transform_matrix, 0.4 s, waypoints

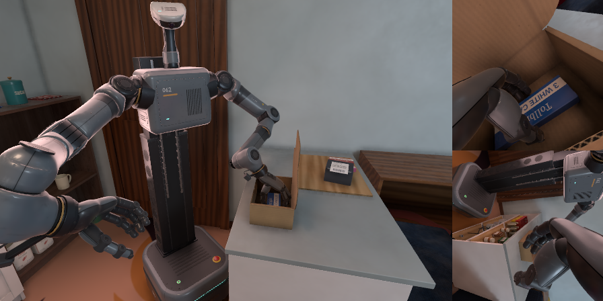R 576 -376 244, 35 56 -75, -85 53 0, 45, tips 17 16 123, 26 78 124, 6 78 124, -15 78 121. L 462 199 27, 1 1 -100, -76 -65 -2, 67, tips 17 -4 124, 27 -88 125, 6 -88 125, -16 -88 121. Base. Camera 1007 -453 597, -74 56 -37, 61 79 -1
right matrix: -0.400 -0.847 0.351 0.576 -0.634 0.532 0.561 -0.376 -0.662 0.002 -0.750 0.244; gripper: 0.045; thumb: 0.017 0.016 0.123; index: 0.026 0.078 0.124; middle: 0.006 0.078 0.124; ring: -0.015 0.078 0.121
left matrix: 0.647 -0.762 0.015 0.462 -0.762 -0.647 0.014 0.199 -0.001 -0.020 -1.000 0.027; gripper: 0.067; thumb: 0.017 -0.004 0.124; index: 0.027 -0.088 0.125; middle: 0.006 -0.088 0.125; ring: -0.016 -0.088 0.121
base: 0.000 0.000 0.000

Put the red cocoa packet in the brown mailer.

right matrix: -0.400 -0.847 0.351 0.576 -0.635 0.532 0.560 -0.376 -0.661 0.001 -0.750 0.245; gripper: 0.046; middle: 0.006 0.079 0.124; ring: -0.016 0.078 0.121
left matrix: 0.647 -0.762 0.015 0.461 -0.762 -0.647 0.014 0.199 -0.001 -0.020 -1.000 0.063; gripper: 0.070; thumb: 0.017 -0.003 0.124; index: 0.028 -0.089 0.125; middle: 0.006 -0.089 0.125; ring: -0.017 -0.089 0.121
